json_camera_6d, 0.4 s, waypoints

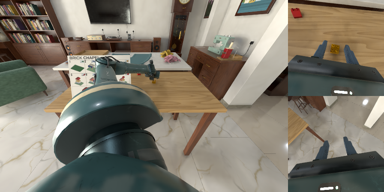R 535 177 -96, 48 15 87, 78 39 -50, 45. L 86 -166 843, 21 4 98, 96 17 -21, 53. Base. Head 69 37. Camera 1200, 0 -80 -61
{"right": {"position": [0.535, 0.177, -0.096], "rotation": [0.411, -0.909, -0.065, 0.778, 0.387, -0.496], "gripper": 0.045}, "left": {"position": [0.086, -0.166, 0.843], "rotation": [0.176, -0.984, 0.007, 0.962, 0.171, -0.212], "gripper": 0.053}, "base": [0.000, 0.000, 0.000], "head": [1.202, 0.651]}

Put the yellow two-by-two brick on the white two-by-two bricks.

{"right": {"position": [0.535, 0.178, -0.096], "rotation": [0.411, -0.909, -0.065, 0.778, 0.387, -0.496], "gripper": 0.045}, "left": {"position": [0.092, -0.139, 0.875], "rotation": [0.171, -0.985, 0.009, 0.965, 0.166, -0.205], "gripper": 0.053}, "base": [0.000, 0.000, 0.000], "head": [1.202, 0.651]}
